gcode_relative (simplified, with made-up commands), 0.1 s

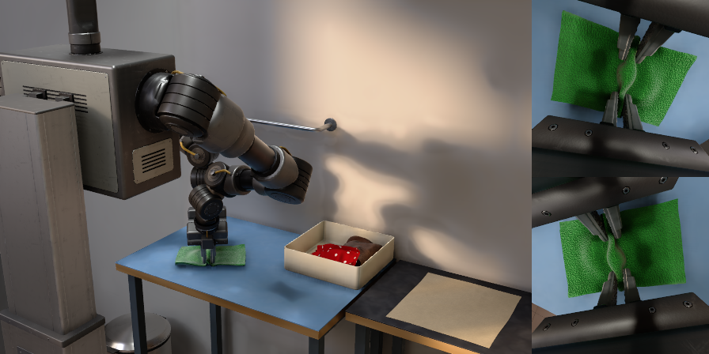R 420 -4 822, 25 20 -95, 62 -79 0, 12. L 480 44 820, -14 -11 -98, -62 79 -1, 10. Base. Camera -898 -1089 1640, 79 53 -32, 56 -83 -1

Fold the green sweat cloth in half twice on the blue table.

T1 G91 G1 X-2.4 Y-0.9 Z13.6 A0.8 B-1.4 C0.9 S8.3
T2 G91 G1 X-3.5 Y0.1 Z13.7 A-1.1 B0.7 C1.4 S7.2
